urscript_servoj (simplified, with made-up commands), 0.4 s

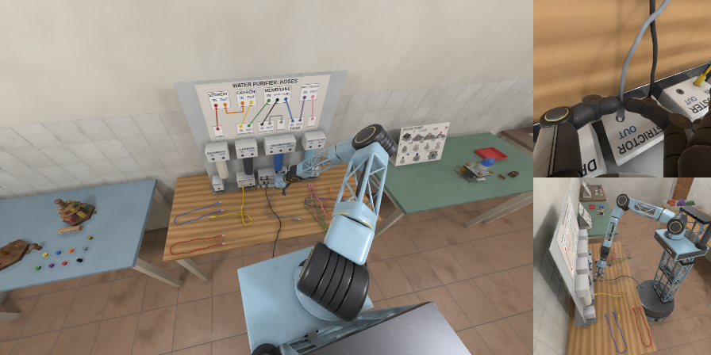R joints 48 78 38 102 -110 5 -8, 751 -78 863, 40 36 -84, 13 89 44, 5, tips 0 -17 158, 30 126 155, 0 12 161, -30 126 156. Torso joints 747. Base. Head -16 50. Camera 15 183 1894, 62 -18 -77, -28 -96 0
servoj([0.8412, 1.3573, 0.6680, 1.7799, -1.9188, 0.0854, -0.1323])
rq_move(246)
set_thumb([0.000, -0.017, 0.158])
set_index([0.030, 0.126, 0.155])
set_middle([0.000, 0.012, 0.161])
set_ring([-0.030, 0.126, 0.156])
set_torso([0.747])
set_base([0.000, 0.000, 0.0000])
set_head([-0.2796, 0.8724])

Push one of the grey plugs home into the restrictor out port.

servoj([0.5573, 1.2079, 0.2936, 1.7470, -1.7537, -0.2733, -0.0400])
rq_move(255)
set_thumb([0.000, 0.001, 0.147])
set_middle([0.000, -0.017, 0.140])
set_torso([0.746])
set_base([0.000, 0.000, -0.0001])
set_head([-0.2784, 0.8724])
